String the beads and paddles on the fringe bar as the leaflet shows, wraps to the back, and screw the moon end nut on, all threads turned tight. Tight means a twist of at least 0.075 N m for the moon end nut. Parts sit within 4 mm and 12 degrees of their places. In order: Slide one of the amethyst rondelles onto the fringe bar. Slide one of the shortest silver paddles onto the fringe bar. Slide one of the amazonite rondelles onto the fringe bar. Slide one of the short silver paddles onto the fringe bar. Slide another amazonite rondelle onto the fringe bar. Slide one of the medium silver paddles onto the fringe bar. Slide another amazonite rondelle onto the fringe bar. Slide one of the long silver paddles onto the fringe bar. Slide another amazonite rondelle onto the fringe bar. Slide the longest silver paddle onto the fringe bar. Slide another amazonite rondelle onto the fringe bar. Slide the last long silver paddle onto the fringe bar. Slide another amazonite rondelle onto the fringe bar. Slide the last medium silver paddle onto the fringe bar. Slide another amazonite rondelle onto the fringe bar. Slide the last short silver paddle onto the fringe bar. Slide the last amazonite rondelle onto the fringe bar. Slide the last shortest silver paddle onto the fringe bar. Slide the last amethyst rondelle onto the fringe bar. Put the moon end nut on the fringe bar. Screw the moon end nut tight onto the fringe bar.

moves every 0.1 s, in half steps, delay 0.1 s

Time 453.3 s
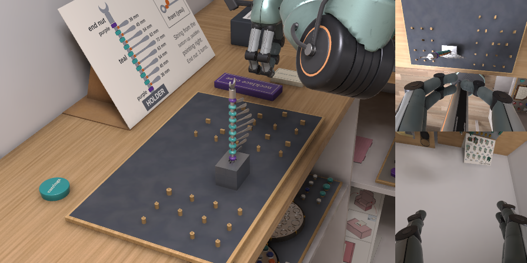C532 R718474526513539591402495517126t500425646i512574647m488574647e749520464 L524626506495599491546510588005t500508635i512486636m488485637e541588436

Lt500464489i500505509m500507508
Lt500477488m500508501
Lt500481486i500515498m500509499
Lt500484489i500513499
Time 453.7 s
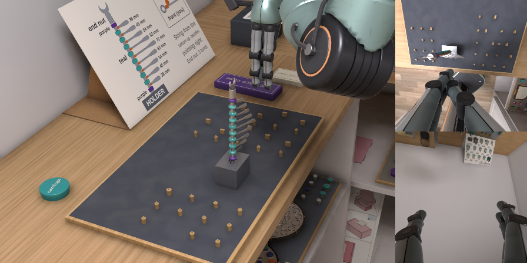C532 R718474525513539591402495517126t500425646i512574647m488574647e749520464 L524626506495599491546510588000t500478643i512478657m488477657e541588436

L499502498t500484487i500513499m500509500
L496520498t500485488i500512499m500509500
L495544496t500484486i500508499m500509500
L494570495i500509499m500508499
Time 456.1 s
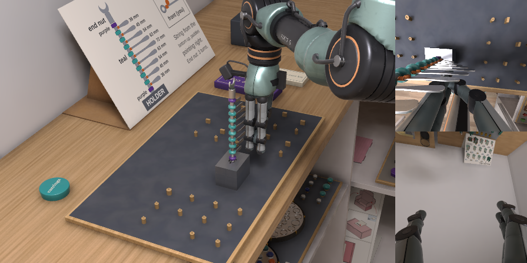C532 R718474526513539591402495517126t500425646i512574647m488574647e749520464 L521658504495599491546510588000t500481640i512476658m488476658e550590435

hold
L502496499m500503500
L507480500t500485486i500503500m500505500
L516462501t500485485m500504500
L525440504t500488488i500503500
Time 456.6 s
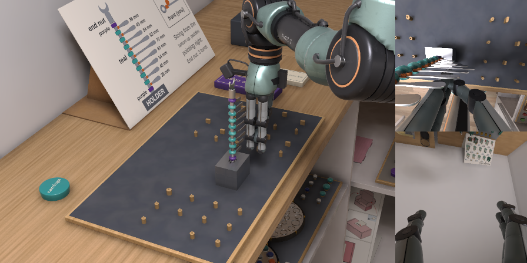C532 R718474525513539591402495517126t500425646i512574647m488574647e749520464 L522657504495599491546510588000t500480640i512476658m488476658e551590435

L529426506502500499500t500488487i500505500
L525418511503500498500t500487487m500503500
L520416515505500497500t500488489m500502500
L516416518509500496500i500506500
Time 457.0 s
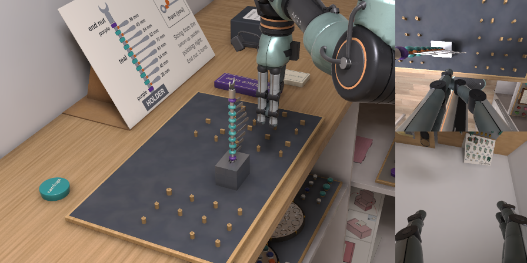C532 R719474525513539591402495517126t500425646i512574647m488574647e749520464 L528643505496600493546508588000t500481639i512476658m488476658e552590434

L511422519508500494500t500488490m500504500
L507438517507500495500i500505500
L505456514505500497500i500502500m500503500
L503476508t500489490i500504500m500502500
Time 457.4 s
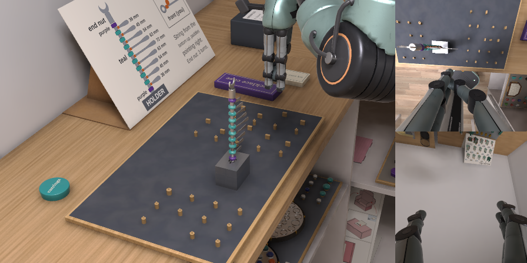C532 R718474525513539591402495517126t500425646i512574647m488574647e749520464 L530627509498600498546502589000t500480640i512476658m488476658e547590435

L501488502i500505499
Lt500487489i500504499m500504499
L500498500502500499500t500488490i500504499m500503499
L498500501t500487489i500507498m500504499
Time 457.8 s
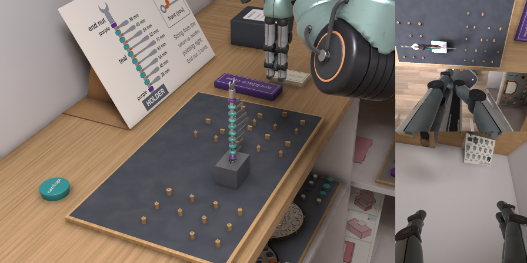C532 R718474526513539591402495517126t500425646i512574647m488574647e749520464 L531623510499600500546501589000t500480639i512477658m488475658e546590436

Lt500490492i500508498m500509497
Lt500489490
Lt500489491m500509497
Lt500491492i500510497m500506499
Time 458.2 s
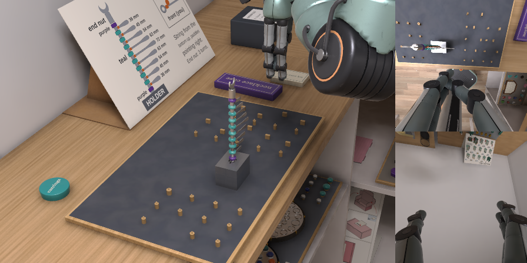C532 R718474525513539591402495517126t500425646i512574647m488574647e749520464 L531623510500600500546500589000t500478639i512478656m488479656e545589436

Lt500490491
Lt500489490i500506499
Li500505500m500506500
Lt500492492
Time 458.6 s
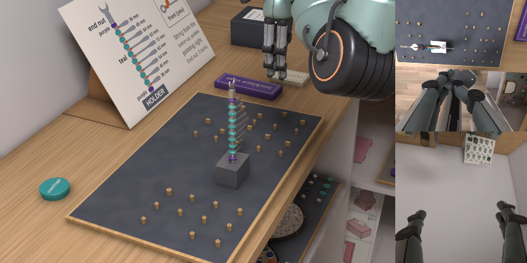C532 R718474526513539591402495517126t500425646i512574647m488574647e749520464 L531623510500600500546500589000t500478638i512480655m488479656e545589436

Lt500490491i500506500
Lt500491492m500509498
Lt500490491i500510498m500506499
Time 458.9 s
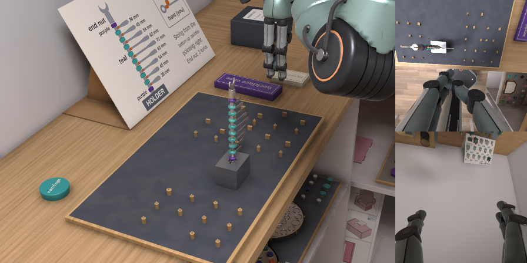C532 R718474525513539591402495517126t500425646i512574647m488574647e749520464 L531623510500600500546500589000t500478639i512479656m488478657e545589436

Lt500491492i500506499m500509498
Lt500490491i500508498m500505499
Lt500491492i500505499
hold
Lt500489491m500506500
Lt500491492
Lt500489491
Lt500491492m500508498
Lt500489491i500506500m500507498
Lm500507498
Lt500492493m500506499
Lt500490492i500508498
Lt500491493
Lt500490492
Li500506499m500506500
Lt500492493
Lt500491492m500510498
Lt500492493m500509498
Lt500490492i500506500
Lm500506499
Lt500492494i500511498
Lt500491492i500509498
done
